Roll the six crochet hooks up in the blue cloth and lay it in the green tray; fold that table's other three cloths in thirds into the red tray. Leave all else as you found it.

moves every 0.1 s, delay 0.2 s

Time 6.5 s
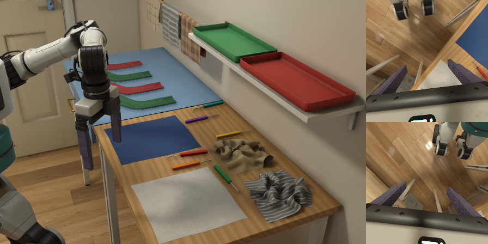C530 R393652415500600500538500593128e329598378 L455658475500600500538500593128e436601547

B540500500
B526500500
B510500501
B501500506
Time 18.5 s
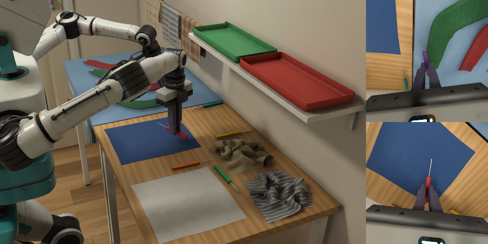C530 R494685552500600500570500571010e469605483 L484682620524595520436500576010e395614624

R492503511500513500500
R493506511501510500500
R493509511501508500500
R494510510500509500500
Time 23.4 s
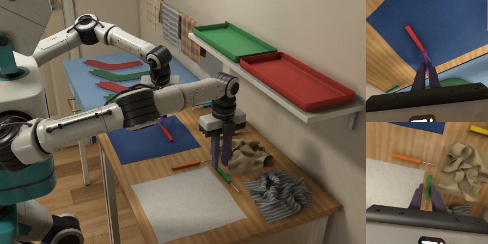C530 R531688504499600500589501545023e478611452 L482684575497595531400500491010e422610593

R503506496 L499502481500487500500
R502503498 L498505484500491500500
L498508486500494500500
L499509486500494500500
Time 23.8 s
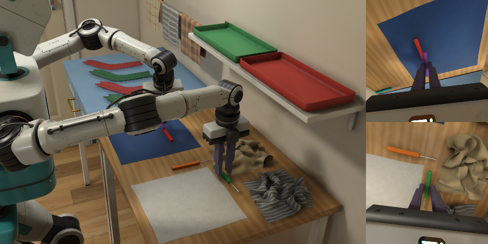C530 R533691502499600500590501545023e479613452 L482684566491595530404500471010e426612586

L500509488500494500500
L500509490500494500500
L499508493500495500500
L499506497
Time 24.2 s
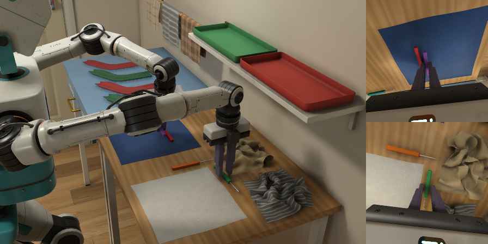C530 R533691502499600500590501545023e479613452 L482688560488595529407500462010e428615582

L500506500
L500506500
L500505500
L500504500
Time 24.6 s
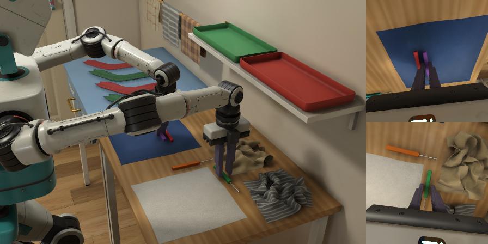C530 R533691502499600500590501545023e479613452 L481691559487595528409500459010e428616581

L500503500
hold
hold
hold
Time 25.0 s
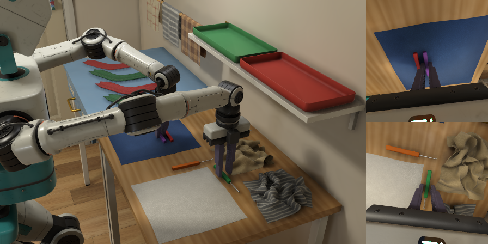C530 R533691502499600500590501545023e479613452 L481693559487595528409500459010e428617581

R500501500 L500500500500500500506
R500503501
R500504501
R500504501
R500503500
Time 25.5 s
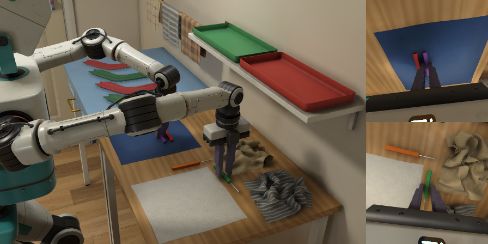C530 R533692502499600500590501545023e479613452 L481693559487595528409500459016e429617581

R501503500500500499494 L500499500
L500494500
L501489499
L501487498
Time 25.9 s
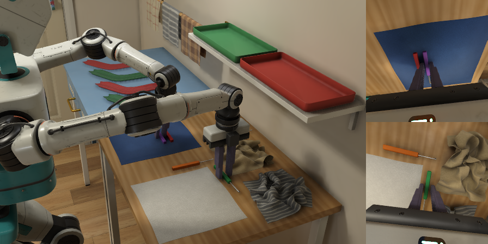C530 R533694502500600500590500544023e479614452 L481692559487595528409500459016e428616581

L501487498500499499503
R500500500500500500494 L503491502498495496503
L504496506497490492500
R500500500500500500496 L504498509496488490500e491489520
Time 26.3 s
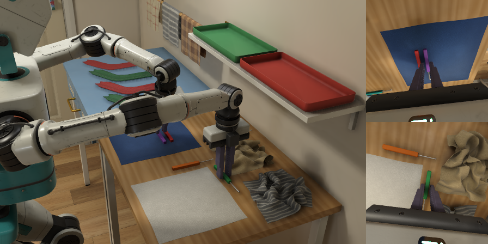C530 R533694502500600500590500544011e479614452 L482687559489596527410502456019e427614582

L504498510496488490500e489490522
L505498511496488490500
L506498511496488490500
R499498501500500500497 L506498512496488490503
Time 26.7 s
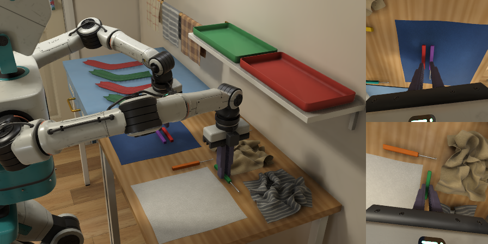C530 R533694502500600500590500544010e479613451 L484686563500598521421512440019e423610591

R498495501500500500497 L507498514496488490500
R498492501500500500497 L507498515496488490500
R499491500500500500497 L507498515497488490500
R499493500500500500497 L507499516497488491500
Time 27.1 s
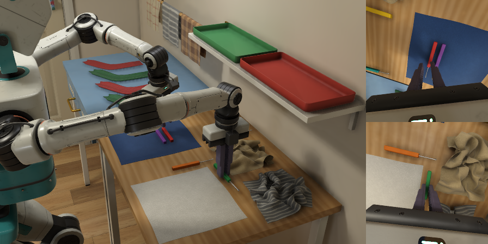C530 R533692503500600500590500544010e479612451 L487685569512598516436520425022e417609600

R499494501500500500497 L508499516496489490503
R499496501500500500497 L508499517496489490500
R500499500500500500497 L508498518496488490500
R500501500500501500497 L509498517496488490500
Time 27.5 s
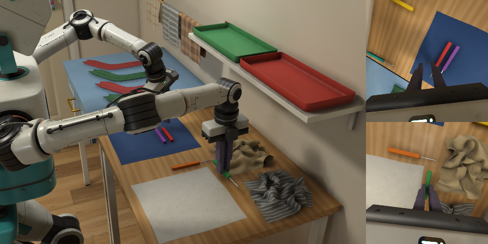C530 R532689503500600500590500545010e479611451 L490685576524596514454524414025e412608608

R500500500500501500497 L510499517497488490500
L510499518497488490500
L510499518496488490503
L510499518496488490500
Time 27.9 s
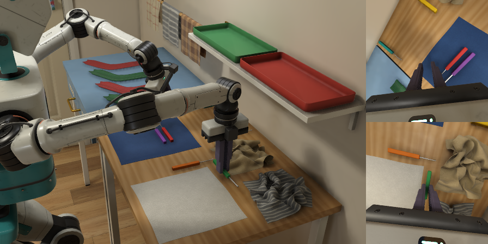C530 R532689503500600500590500544010e479611451 L494684584536592515475525406025e407609613

R500500500500500500497 L510500518496488490505
L511499518496488490500
L512499517497488490500e494500505
L512499517497488490500
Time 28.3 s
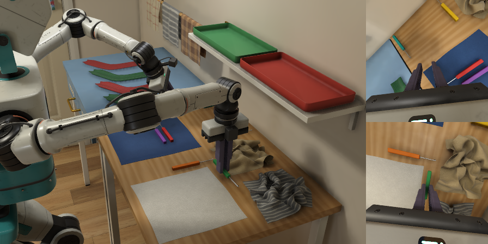C530 R532689503500600500590500544010e479611451 L499684592547587517497521402030e403611617

L512499516497488490500
L512500516496488490500
L513500516496489490503
L518501517497490492500
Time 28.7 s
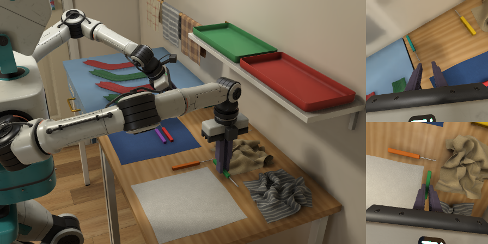C530 R532689503500600500590500544010e479611451 L504683600556580522518515403030e402612619

L524503518498492494500
L528505519498493494500
L530506520498493494503
L530507519498494494500e517512488
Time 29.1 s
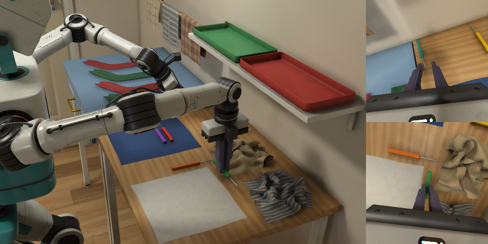C530 R532689503500600500590500544010e479611451 L514685608561575527532508406033e405617618

L529506517499494494500
L525505515499493494500
L519504512498493494500
R500500500500500501497 L511502506
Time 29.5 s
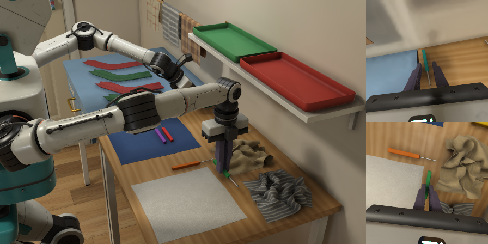C530 R532689503500600500590500544010e479611451 L526687616564570532543502410033e412622612

L504500502500499498500
hold
hold
hold
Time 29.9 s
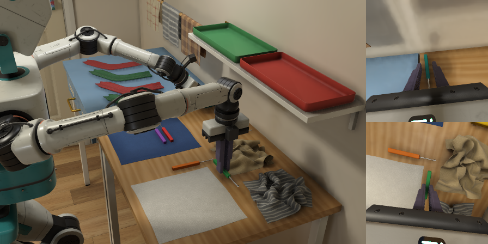C530 R532689503500600500590500544010e479611451 L529688618565568533546500411033e414624611

hold
L501502501500500500497
L502505501
L502507501
L503507502500499500500
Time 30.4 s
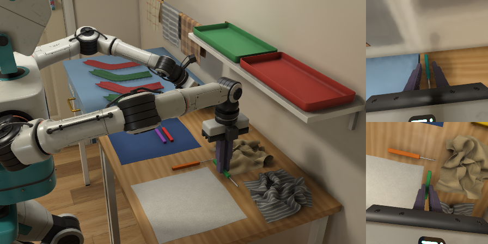C530 R532689503500600500590500544010e479611451 L530689618565568533546500411033e414625611

L503506502
L502505501
L501503501
hold
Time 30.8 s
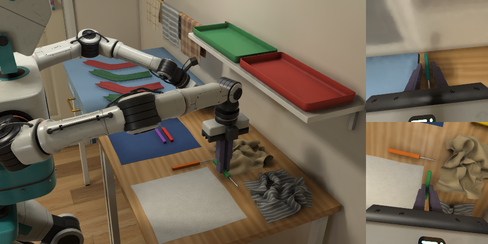C530 R532689503500600500590500544010e479611451 L531692619565568534546500411030e415627610

hold
L500500500500500500494
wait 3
L500500500500500500494
hold
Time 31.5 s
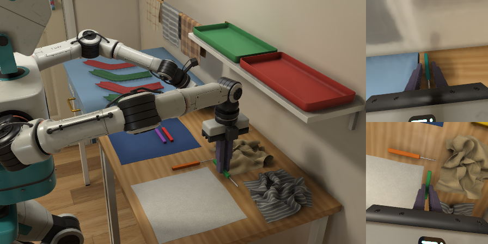C530 R532689503500600500590500544010e479611451 L531692619565568534546500411024e416627610

L500500500500500500494
hold
L500499500500500500496
hold
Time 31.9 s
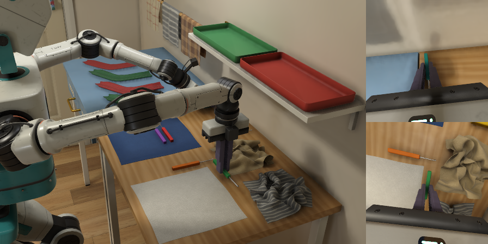C530 R532689503500600500590500544010e479611451 L531692619565568534546500411013e416627610

L500500500500500500497
hold
L500500500500500500497
L500500500500500500497
L500500500500500500497
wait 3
L497495499
L493491498
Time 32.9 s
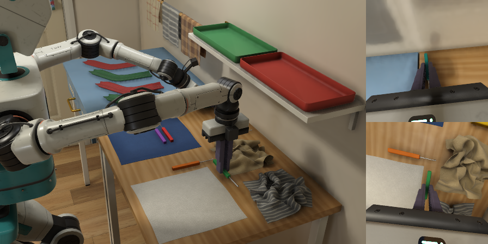C530 R532689503500600500590500544010e479611451 L531692619565568534546500411010e416627610

L491488497
L490489496500501500500
L486491496501506500500
L482495495500511501500
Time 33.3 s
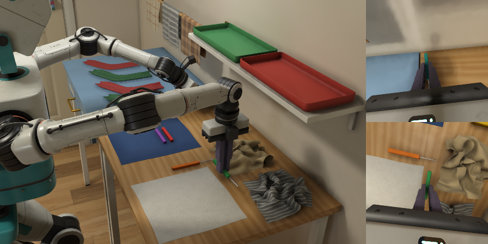C530 R532689503500600500590500544010e479611451 L528688618565568534546500411010e412624613

L479496495500514501500e474491522
L478496494500514500500e471492522
L476497494500514500500e471496521
L475498494499514500500e471497519
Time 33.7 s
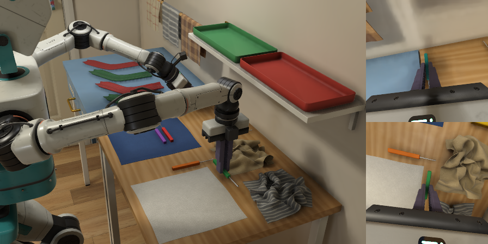C530 R532689503500600500590500544010e479611451 L519685616570568523531501405010e401620622

L477497494499514500500
R499500501 L478498494500515501500
R495500507500500499500 L479499494500516501500
R490499513 L480500494500517501500
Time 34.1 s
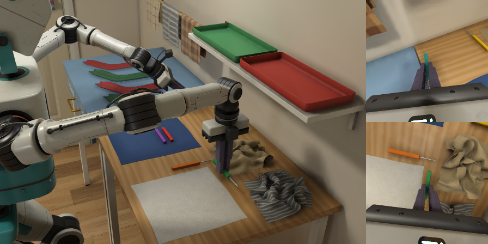C530 R532689503499600500590500544010e479611451 L509684613573568507510500400010e389619629

R486498518 L481499494500517500500
R483498521 L481498493500517500500
R480499525500501500500 L480500493500518501500
R478499528 L480500493500518501500
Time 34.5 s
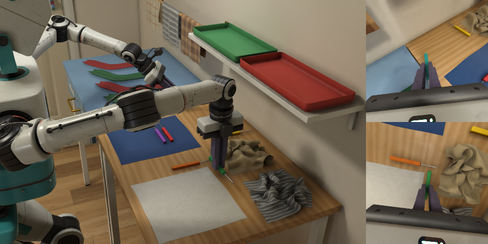C530 R527689509501600500590500544010e478609453 L500684610572568489484501401010e379622634

R477498529 L481499493500518500500
R475498531 L481499493500518500500
R474498532 L481500493500518500500
R474498533500501501500 L481500493500517500500
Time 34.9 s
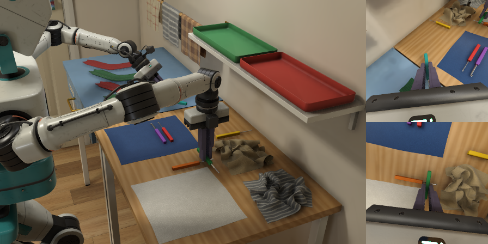C530 R517688521501600500590499543010e477607460 L491683607566569470459500409010e372628636

R474498533 L482499494500517500500
R474499533e493496525 L483499494500518500500
R474499532501501500500 L484500494500518500500
R475498531 L485500494500518500500
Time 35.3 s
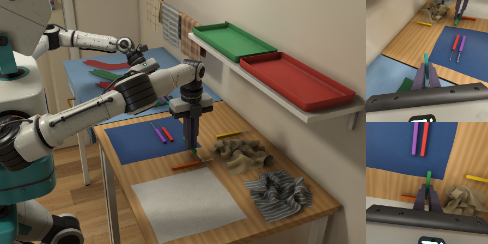C530 R505687536500600500591500542010e474606470 L483683604556568454436500423010e370631637

R476498529 L487500495500517500500
R478499527 L488500496500517500500
R480500524 L489500496500518501500
R483500522500501500500 L492499497500516501500
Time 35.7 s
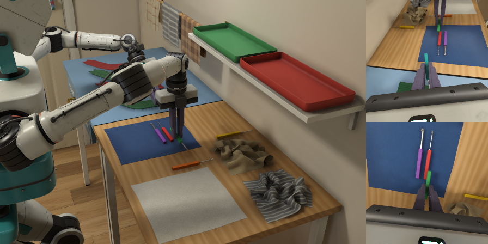C530 R494686549500600500591500541010e470606480 L477683601542568440418501443010e374633636

R487501517e495501510 L496500498500510500500e512497496
R490502513e494500511
R492504510
R492505509 L500500500
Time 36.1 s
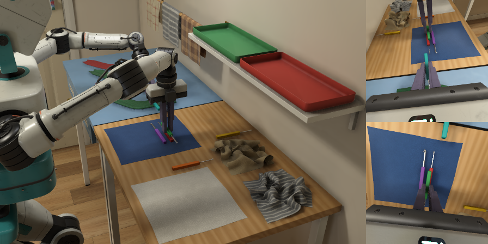C530 R487687558500600500592500540010e467606487 L474682600530568433408500460010e380633634

R494504508 L500499500
R495505506
R497505503
R499505501
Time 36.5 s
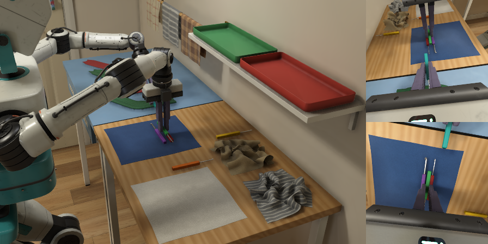C530 R484689561500600500591500540010e466608490 L474682600530568433408500460010e380633634

R500504500
R500504500
R500503500
R500502500500500500497
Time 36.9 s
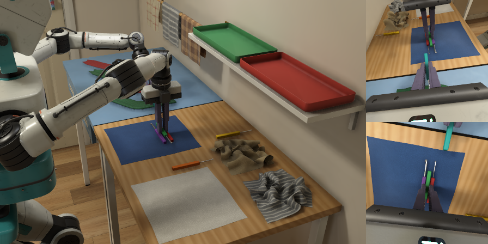C530 R483691562500600500591500540010e466609490 L474682600530568433408500460010e380633634

R500501500
R500501500
hold
hold
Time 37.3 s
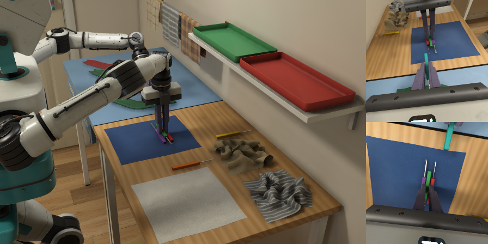C530 R483692562500600500591500540010e466609490 L474682600530568433408500460010e380633634

hold
hold
R500500500500500500510
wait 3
R500502500
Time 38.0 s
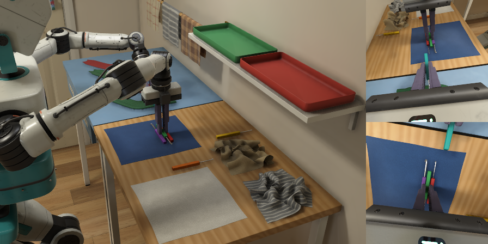C530 R484691562501600500591499540020e466609490 L474682600530568433408500460010e380633634

R501499500
R501494499
R501489498
R501487497
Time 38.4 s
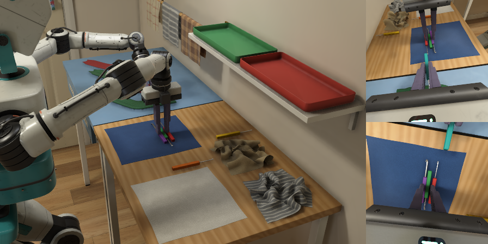C530 R484691562500600500591500540020e466608490 L474682600530568433408500460010e380633634

R501488496500499500503
R503492493500492500500
R505496489500486500500
R507499486500483500500
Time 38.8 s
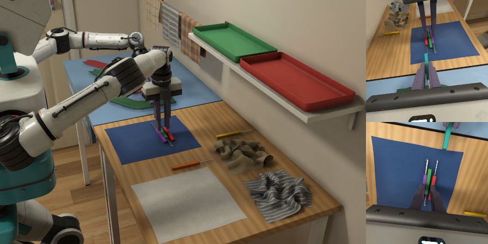C530 R484686560500600500590500543020e467606487 L474682600530568433408500460010e380633634

R508499485500482500500
R508499484500482500500
R508499482499483500500 L500500500500500500497
R509499480499483500500
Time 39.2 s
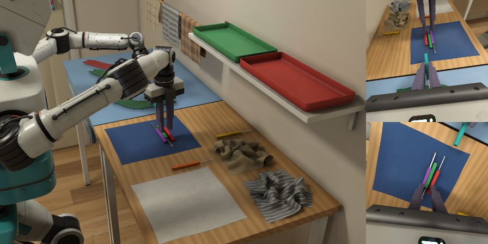C530 R487685554500600501576499565023e470606481 L474682600530568433408500460010e380633634

R509499479500483500500 L500500499
R510499478500483500500e505497480 L502501493
R510499478500482500503 L505501485
R510500479499482500500 L507500479
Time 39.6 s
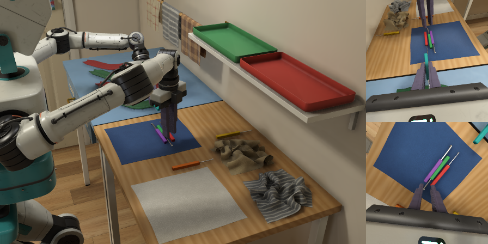C530 R491685545501600500556499583023e473605472 L474682600530568433409500460010e380634634

R511500478499483500500 L509500475e507496497
R510500478500483500500 L510501471
R510500478500483500500 L510501469
R510500479499483500500 L510501468
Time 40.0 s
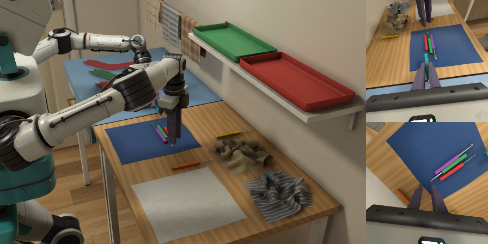C530 R496684536501600500532500595026e476605463 L478683590529568433408500460010e383633633

R510499480499483500500 L511500468
R509499480500483500500 L511500469
R508500481500482500500 L510501470
R507500484499482500500 L509501474
